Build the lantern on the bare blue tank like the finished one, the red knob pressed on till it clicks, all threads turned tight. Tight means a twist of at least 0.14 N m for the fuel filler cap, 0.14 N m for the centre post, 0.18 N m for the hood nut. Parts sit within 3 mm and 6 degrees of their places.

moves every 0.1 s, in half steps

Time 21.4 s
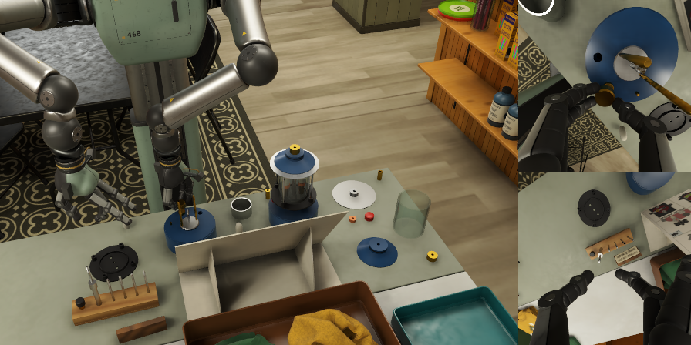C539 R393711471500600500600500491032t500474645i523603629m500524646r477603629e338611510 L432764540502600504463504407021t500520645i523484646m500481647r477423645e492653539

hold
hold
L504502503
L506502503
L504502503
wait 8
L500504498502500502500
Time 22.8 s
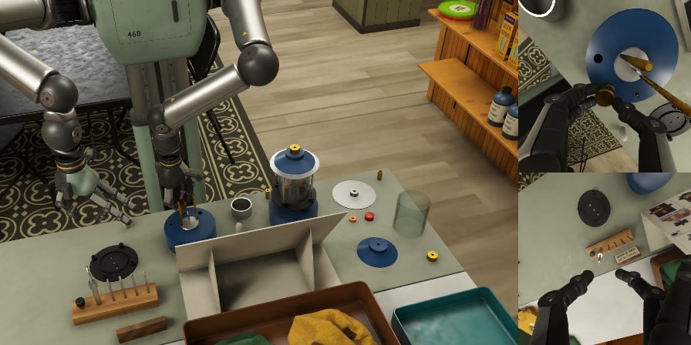C539 R393711471500600500600500491032t500474645i523603629m500524646r477603629e338611510 L433764540502600504463504407021t500520645i523484646m500481647r477423645e493653539

L501506496
L501508496
L500510498502502500500
L500512500
L502512500
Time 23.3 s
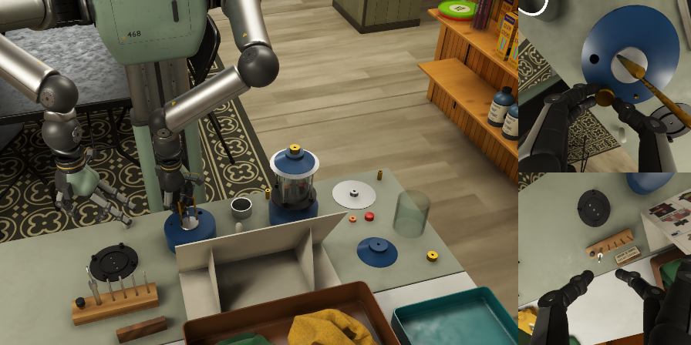C539 R393711471500600500600500491032t500474645i523603629m500524646r477603629e338611510 L432766539501600505462505408021t500520645i523484646m500481647r477423645e493655539

L502512502
L502510502
L502510502
L502510502
L500510502
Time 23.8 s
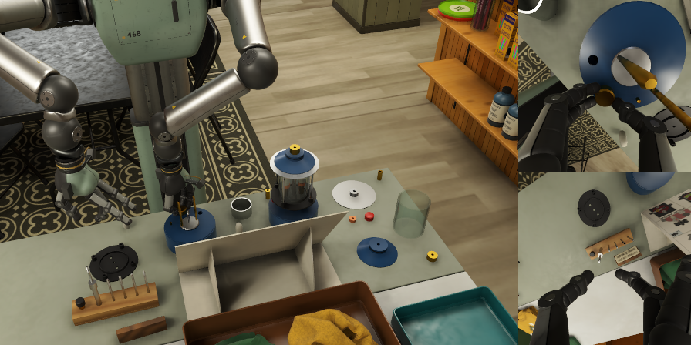C539 R393711471500600500600500491032t500474645i523603629m500524646r477603629e338611510 L432769539501600505462505408021t500520645i523485646m500481647r477423645e492656539

L502508502t500491497
L502500502t500490496i500506498m500511496
Lt500489496
hold
hold
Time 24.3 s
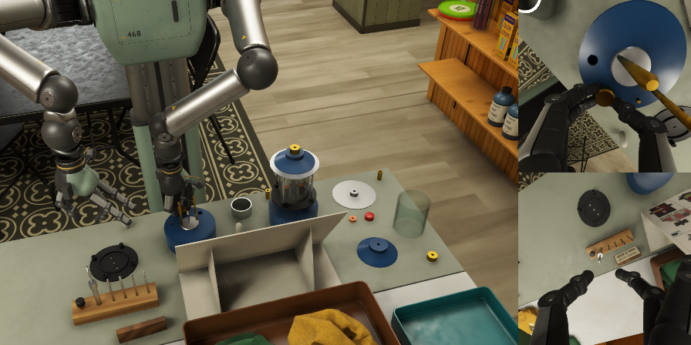C539 R393711471500600500600500491032t500474645i523603629m500524646r477603629e338611510 L432769539501600505462505408021t500520645i523485646m500481646r477423645e492656539

hold
hold
L501502504500542500500t500492497i500504498m500509497
L502502509500584500500
L504502509498602500500
L504502509498604500500
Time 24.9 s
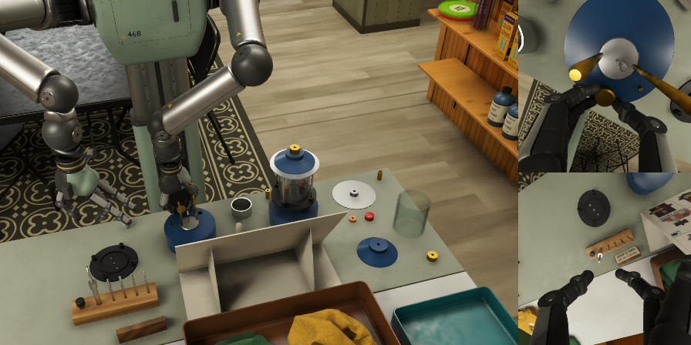C539 R393711471500600500600500492032t500474645i523603629m500524646r477603629e338611510 L433769540503600504423505437021t500520645i523484646m500481646r477423645e488652538

L507502507498602500500t500490497i500506499m500510497e489478494
L507502507500596500500t500494498i500503499m500507498e493484497
L505502505500560500500t500498500i500501500m500502500
L501502504500514500500t500501500i500500499m500499500
L498502502498454502500i500499500
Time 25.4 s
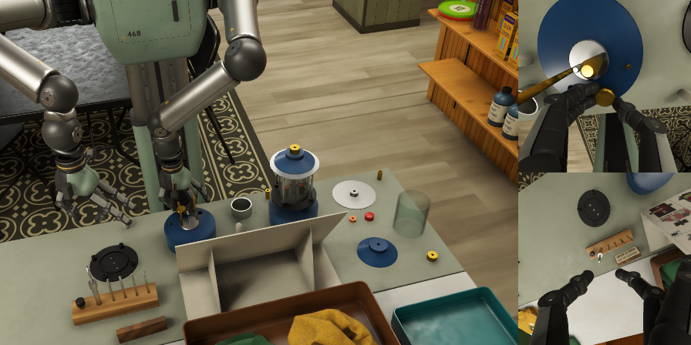C539 R393711471500600500600500491032t500474645i523603629m500524646r477603629e338611510 L434769540505600501400505495023t500520645i523483646m500480647r477423645e485649537

L496502501498406502500t500501500m500499500
L496502499497384504500t500501500i500499500
L497500495495378503500i500499501m500502500r500475484
L500500492495380505500
L502500492495390505500t500494498i500503499m500504498r500480487
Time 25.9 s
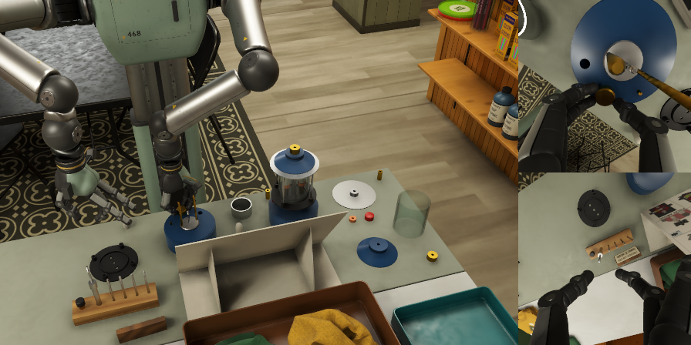C539 R393711471500600500600500491032t500474645i523603629m500524646r477603629e338611510 L433769539501600501451501413025t500522645i523481647m500480647r477406636e494659541

L501502496497430504500t500490497i500507498m500508498r500498499
L500502500t500486495i500510496m500511496r500506505
Lr500506505
L502500502500510500500t500490497i500505498m500510497r500506505
L503500505500550500500t500492498i500504499m500508498r500507505e492476490
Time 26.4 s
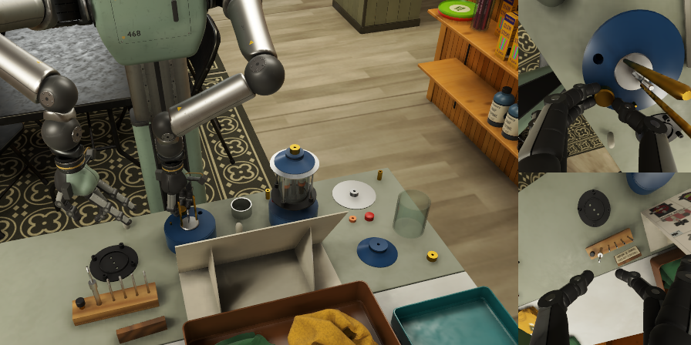C539 R393711471500600500600500491032t500474645i523603629m500524646r477603629e338611510 L433769539500600500477500403022t500519644i523485645m500480646r477405636e496662542

L504502509498594500500
L506502509498616500500r500506504
L507502507498618500500t500490496i500505498m500509497r500505503e481454484
L507502507498618500500t500489496i500506498m500510497r500505503e479450484
L509502506498612500500t500491497i500505499m500508498r500502501
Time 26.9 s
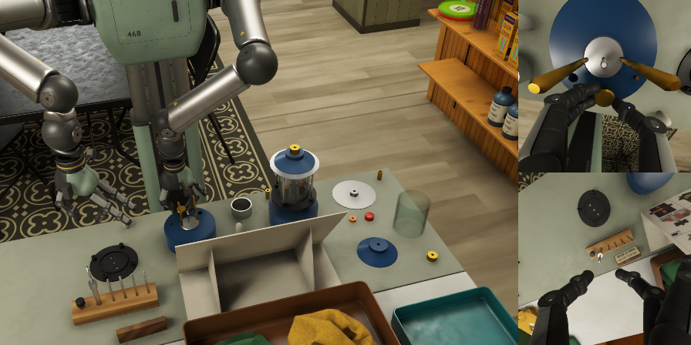C539 R393711471500600500600500491032t500474645i523603629m500524646r477603629e338611510 L433769540500600500406499466022t500519645i523485646m500480647r477414642e491651538

L507502503500570500500t500497499i500502499m500503499r500499499
L504502503500516500500t500501500i500499500m500499500r500497498
L498502502500454500500t500501500
L496502499500406500500t500501500i500499500m500499500
L496502497502384500500t500501500i500498500m500499500
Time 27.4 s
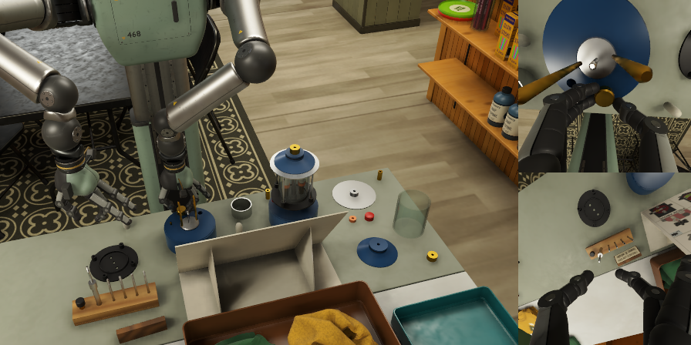C539 R393711471500600500600500491032t500474645i523603629m500524646r477603629e338611510 L434769540500600500404500473025t500521645i523484646m500478647r477412640e492652538

L494500497502380502500t500498499i500500501m500502499r500485489
L497500495500380502500t500493498i500504499m500506498r500489492
L499502496500388500500t500488496i500508498m500510497r500497498e514524511
L501502496500428500500t500487496i500509497m500510497r500505503
Lr500506505
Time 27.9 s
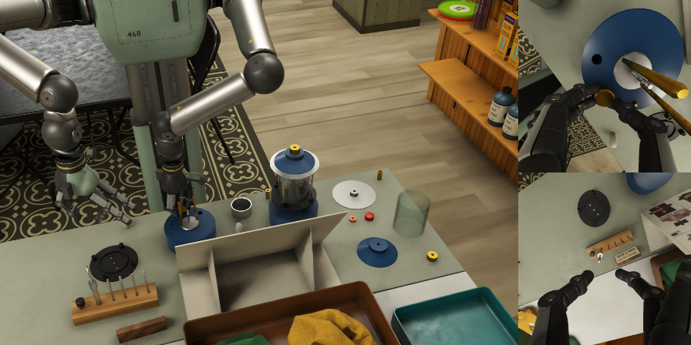C539 R393711471500600500600500492032t500474645i523603629m500524646r477603629e338611510 L433769539500600500478500402022t500520644i523485646m500480646r477405635e496661542

Lr500507504
L502502502500510500500t500492498i500504499m500507499r500507504
L503502507500550500500r500506504
L504502509498594500500m500507498r500507504
L506502509498614500500t500491497i500506498m500508498r500507504
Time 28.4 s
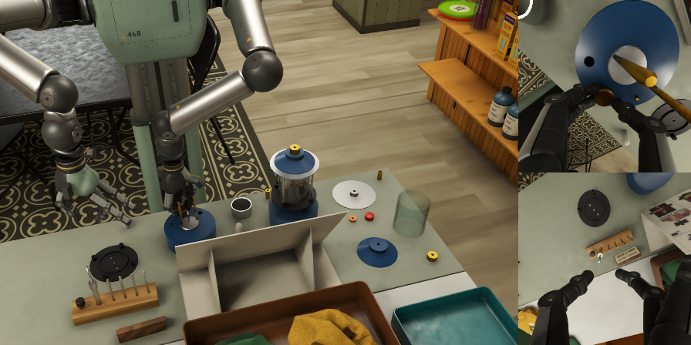C539 R393711471500600500600500491032t500474645i523603629m500524646r477603629e338611510 L433769539499600500456500410022t500520645i523484646m500480647r477413641e495658541

L507502507498618498500t500489496i500507497m500509497r500504502
L509504506498618498500t500488495i500508497m500510497r500503502
L509504506500612500500t500491497i500506498m500507498r500502501
L507502503500570500500t500497499i500502499m500502499r500501500
L504502503500518500500t500501500i500499500m500499500r500499499
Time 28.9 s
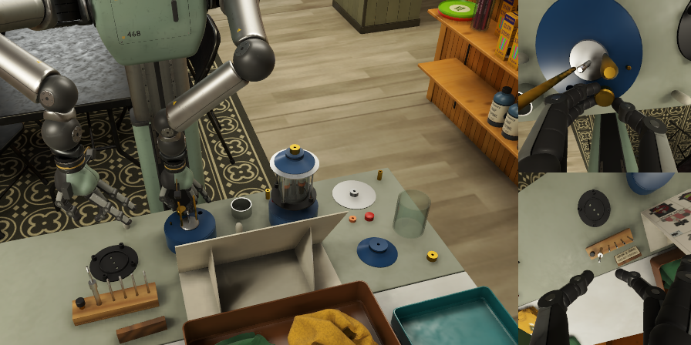C539 R393711471500600500600500491032t500474645i523603629m500524646r477603629e338611510 L434769540500600500400500495022t500520645i523485646m500480646r477420644e490649538

L500502500500454500500t500501500r500498499e506508503
L496502499500406502500t500501500i500499500m500499500
L494502497500384502500t500501500i500498500m500499500
L494502497502380502500t500498500i500500501m500501500r500480486
L497502495502380500500t500493498i500504499m500505499r500483489
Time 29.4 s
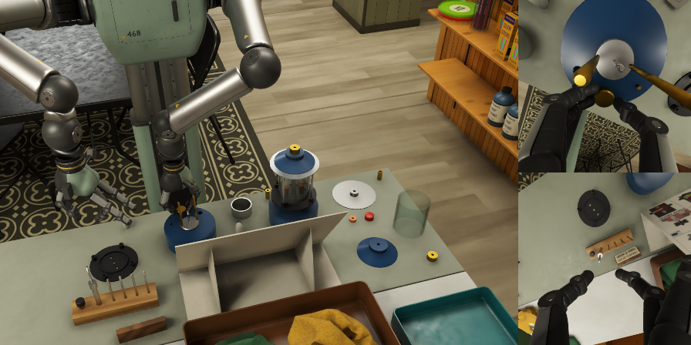C539 R393711471500600500600500492032t500474645i523603629m500524646r477603629e338611510 L433769539500600500425500434027t500522645i523483646m500478646r477417643e495657540

L497500495500390500500t500488496i500508498m500509498r500492495e512526511
L500500498500432500500t500487495i500509497m500510497r500505504
L500500500500476500500m500511497r500506505
Lt500490497i500506498m500509497r500507505
L501500504500510500500t500492498i500505499m500508498r500503502
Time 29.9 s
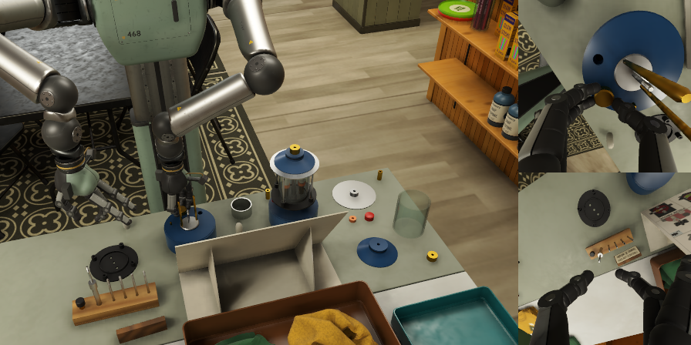C539 R393711471500600500600500491032t500474645i523603629m500524646r477603629e338611510 L433769538500600500480500402022t500519644i523485646m500479646r477408638e496661542

L503502507498550500500r500502501
L502502509498594500500
L504502509498614500500
L507502507500618500500t500490497i500506498m500509498r500497498e483454484
L509502508500620500500t500489496i500507497m500510497e479450484
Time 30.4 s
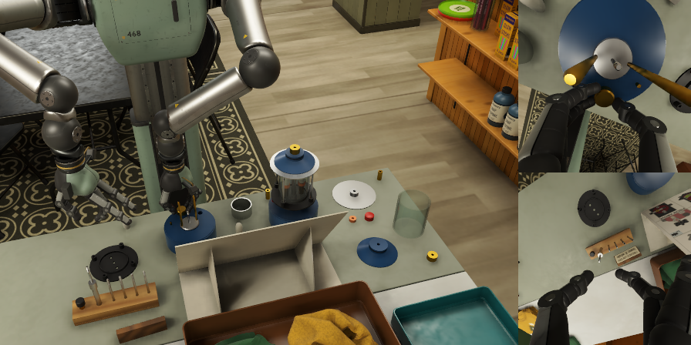C539 R393711471500600500600500491032t500474645i523603629m500524646r477603629e338611510 L433769540500600500415500447023t500520645i523485646m500479646r477415642e493654539

L509502506498610500500t500491497i500505498m500508498r500497498
L506502503498568500500t500497499i500502499m500502499r500499500
L504502503500516500500t500501500i500499500m500499500r500501500
L500502502500454500500
L496502499502406500500t500501500i500499500m500499500r500501500
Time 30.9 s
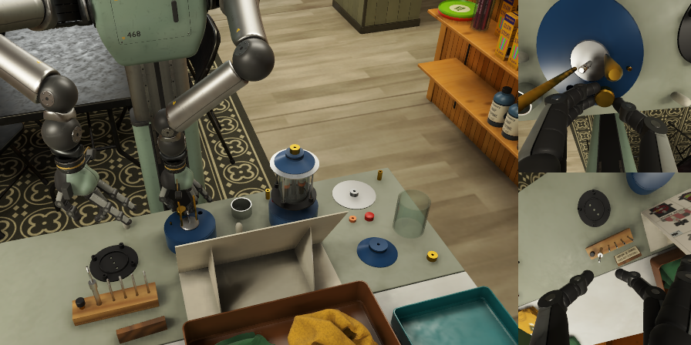C539 R393711471500600500600500491032t500474645i523603629m500524646r477603629e338611510 L434769540500600500400500490025t500521645i523485646m500479647r477415643e491650538

L494502497502384502500t500501500i500498500m500499500r500499500
L497500495500380502500t500497499i500501500m500502499r500485490
L497500495500380500500t500492498i500505499m500506499
L497502495500390500500t500488495i500509497m500510497r500491493
L500502498500430500500t500487495i500509497m500511497r500501500
